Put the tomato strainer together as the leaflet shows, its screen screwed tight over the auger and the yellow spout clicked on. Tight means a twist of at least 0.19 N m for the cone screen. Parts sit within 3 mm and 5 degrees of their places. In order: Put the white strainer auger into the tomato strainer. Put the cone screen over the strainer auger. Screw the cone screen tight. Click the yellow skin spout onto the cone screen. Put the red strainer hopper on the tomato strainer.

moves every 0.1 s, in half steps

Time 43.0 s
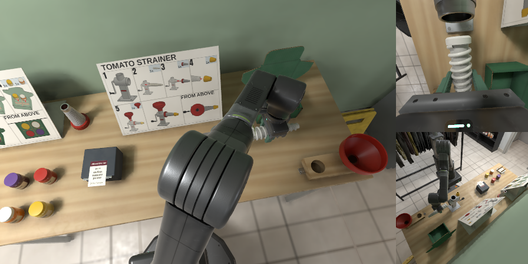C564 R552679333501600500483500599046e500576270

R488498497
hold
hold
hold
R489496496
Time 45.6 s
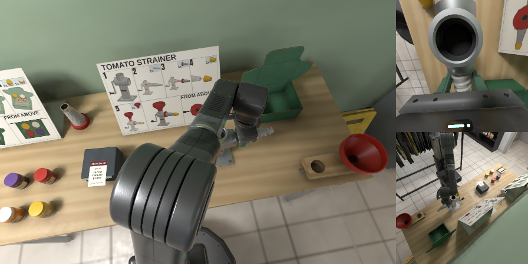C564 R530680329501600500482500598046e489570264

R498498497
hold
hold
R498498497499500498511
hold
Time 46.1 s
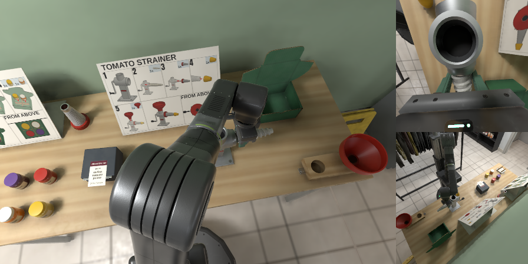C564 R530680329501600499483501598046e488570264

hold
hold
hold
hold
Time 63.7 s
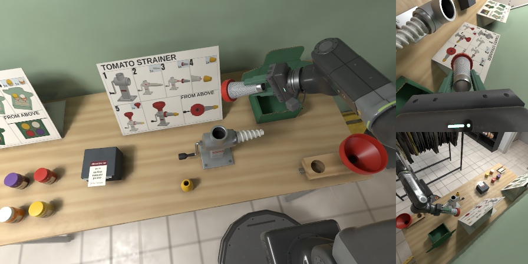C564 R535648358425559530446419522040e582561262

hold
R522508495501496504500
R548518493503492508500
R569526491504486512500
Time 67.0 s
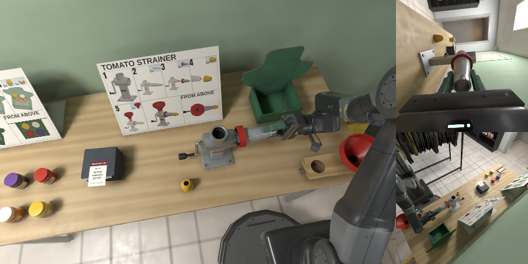C564 R546676332402499483501400500040e596588309

R481498495
R489498496
R492500496
hold
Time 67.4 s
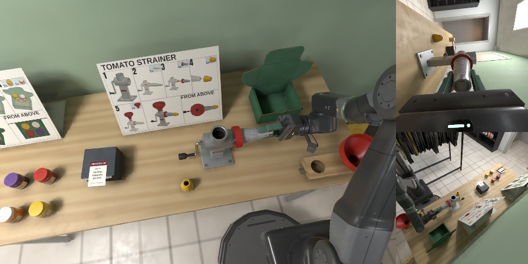C564 R544676332402499483501400500040e594587309

hold
R492500496471500495500
R492500496438500490500
R492500496415500486500
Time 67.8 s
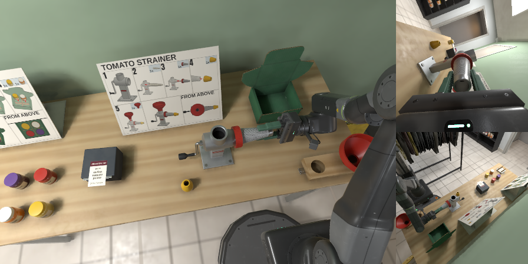C564 R544676332401499483496405531040e594588309

R492498496399500483500
R492498496394498482500
R493498498394498482500
R493498498393498481500
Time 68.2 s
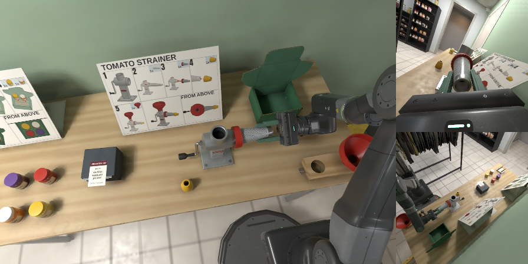C564 R544676332401499483485457589040e594588310

R493498498393498481500
R493498498393498481500
R493498498393498481500
R493498498393498481500
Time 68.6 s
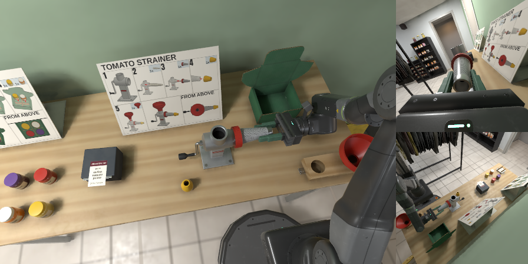C564 R544676332401499483485538591040e594587309

R493498501391498482500
R493498501392498484500
R493498501394500482500
R496498501393500481500
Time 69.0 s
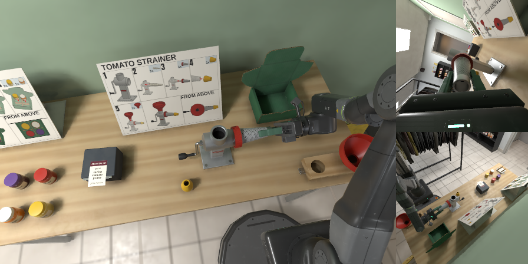C564 R544676331401499483494594534040e594587309

R496498501393500481500
R498500501393500481500
R500500503395500481500
R501500502408500484500
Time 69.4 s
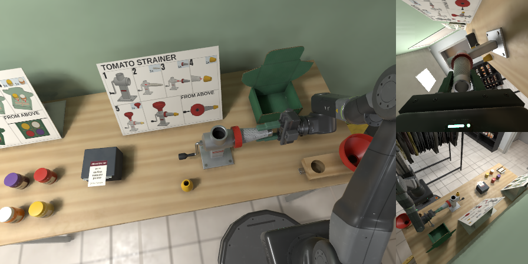C564 R544676331402499483507590457040e594588309

R502500503428500486500
R502500503460500491500
R502500503486500496500
hold
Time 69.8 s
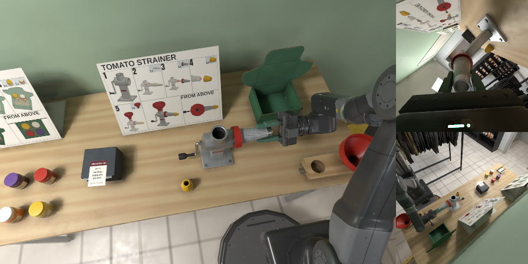C564 R544675331402499482511575435040e594588309

hold
R504502502502502499515
hold
hold
R503500500499500498500
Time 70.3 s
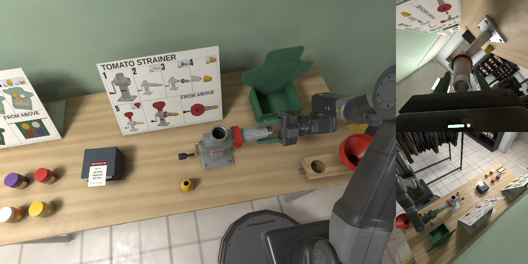C564 R544676332401499483511576435055e594588309

hold
hold
hold
hold
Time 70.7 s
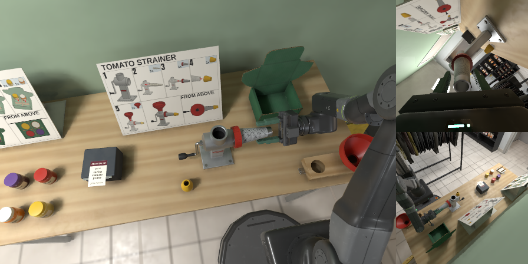C564 R544676332401500483511575435055e594587309

R499500498527500504500
R499500498556500509500
R499498498580500513500
R498498497596500518500
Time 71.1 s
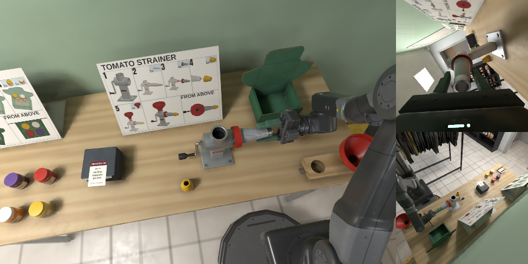C564 R544676332402500483504597476055e594587309

R498498497605500519500
R499500498607502519500
R499500498607500519500
R498500497606500518500
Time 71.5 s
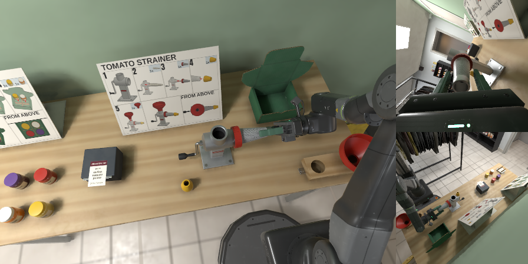C564 R544676332402500483490583555055e594587309

R498498497606500518500
R498498497607500519500
R499498498607500519500
R499500498605500519500
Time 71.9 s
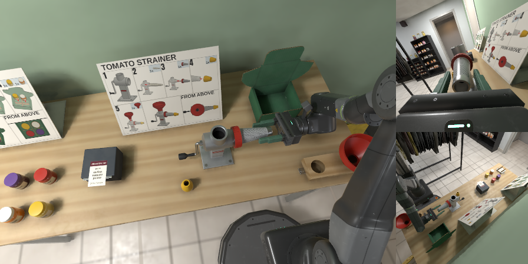C564 R543676332402500483483515597055e594587309

R499500498605500519500
R498498497607500519500
R498498497607500519500
R498500497607502519500
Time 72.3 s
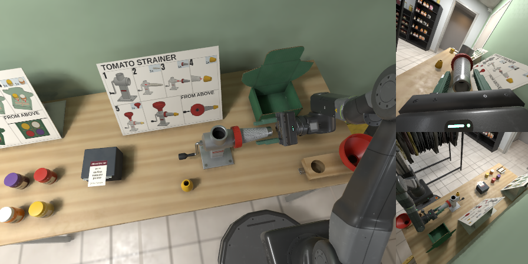C564 R543676332402500483487437577055e594587309

R499500498606502518500
R499498498606500518500
R499498498606500518500
R498500497606500518500
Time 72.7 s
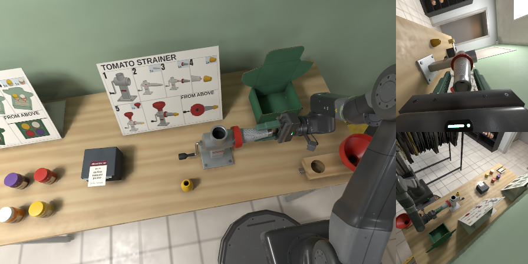C564 R543676332401500483499400506055e594587309

R498500497607500519500
R498498497607500519500
R499498498606500518500
R499498498606500518500
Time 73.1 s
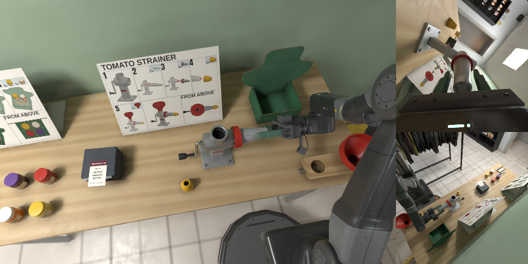C564 R542676332402500483512428432055e593587309

R499500498606500518500
R498500497607502519500
R498498497607502519500
R499498498603500517500
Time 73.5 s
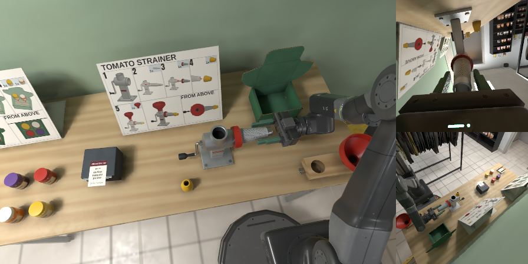C564 R542676331401500483517503401055e593587309

R500500497587500515500
R500500497566500512500
R499498498535500505500
R499498498511500501500
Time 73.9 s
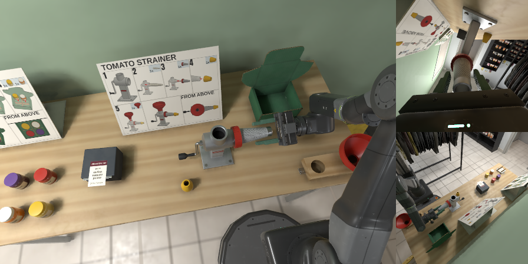C564 R542676331402500483516542411055e593587309

hold
R500500497500500500460
R500500497500500500460
R499498498500500500460
R499498498
R499498498500500500460
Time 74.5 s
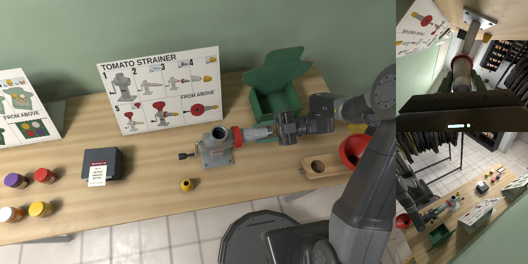C564 R542676331402500483516543411042e593587309

R499500498500500500490
R500500497500500500490
R500500497500500500490
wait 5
R499500498475500494500
R499500498446500490500
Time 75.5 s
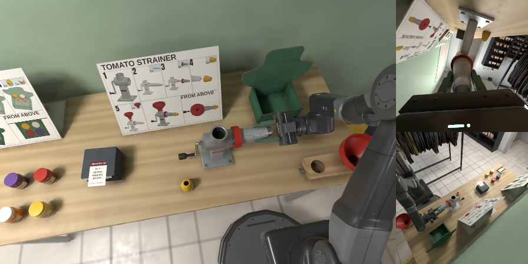C564 R542676331402500483516529406042e593587309

R499500498420500487500
R499500498402500483500
R499500498395500481500
R499500498394500480500
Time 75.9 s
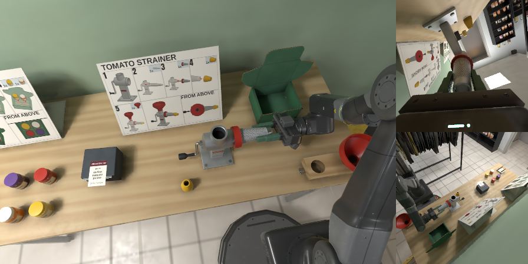C564 R542676331401499483515456411042e593587309

R499500498394498480500
R499500498395498481500
R499500498394500482500
R499500498393500481500
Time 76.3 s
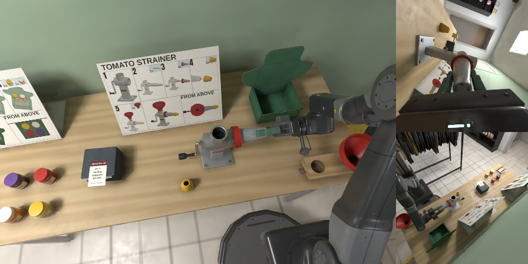C564 R542676331401500483505404472042e593587309

R499500498393500481500
R499500498395500481500
R499500498395500481500
R499500498393498481500
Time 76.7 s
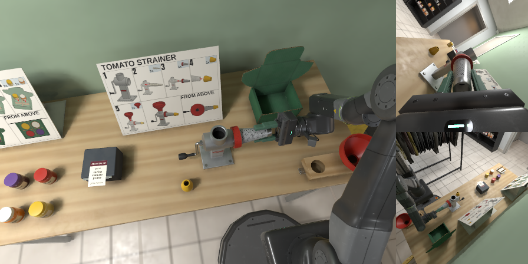C564 R542676331401499483492414551042e593587309

R499500498393498481500
R499500498394500480500
R499502498394500480500
R499502498394498480500
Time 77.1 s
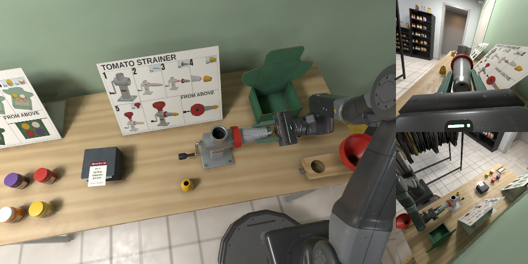C564 R541675331401499483484480597042e593587309

R499502498394498480500
R499502498394498480500
R499502498393498481500
R499502498393498481500
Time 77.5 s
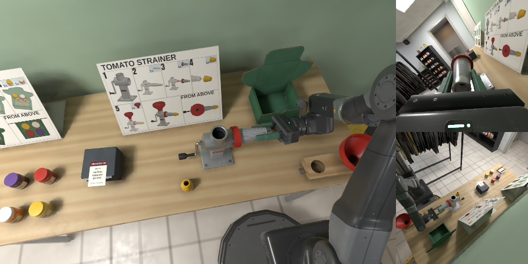C564 R541676331401499483486559579042e593587309

R498500497394498480500
R498500497394500480500
R498500497394500480500
R498500497394500480500
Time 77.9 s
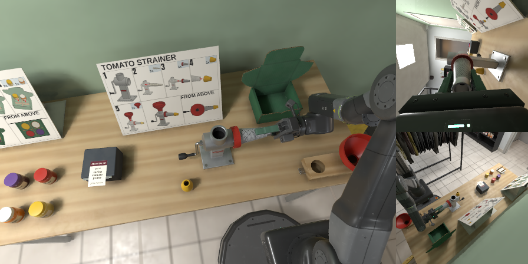C564 R541676331401499483497599510042e593587309

R498500497394500480500
R498500497398500481500
R498500497413500485500
R498500497436498487500
